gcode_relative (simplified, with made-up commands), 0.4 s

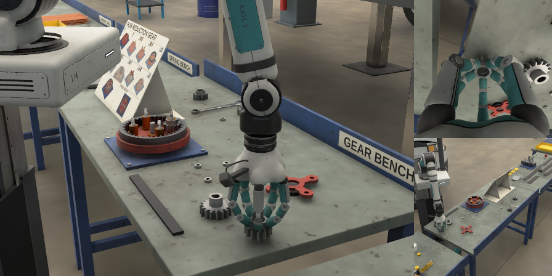R 482 29 50, 0 0 -100, -6 100 0, 30, tips 0 -23 146, 21 -7 145, 13 18 146, -13 19 146, -22 -8 146. Base. Camera 544 -899 584, -16 92 -37, 99 16 -2

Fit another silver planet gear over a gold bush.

G91 G1 X-11.0 Y39.4 Z43.8 A0.0 B0.0 C0.0 S14.5
M100 (thumb) 0.0 1.7 -1.3
M100 (index) -2.5 0.6 -1.9
M100 (middle) -1.7 -2.5 -1.9
M100 (ring) 2.1 -2.8 -2.1
M100 (little) 3.2 1.5 -2.6
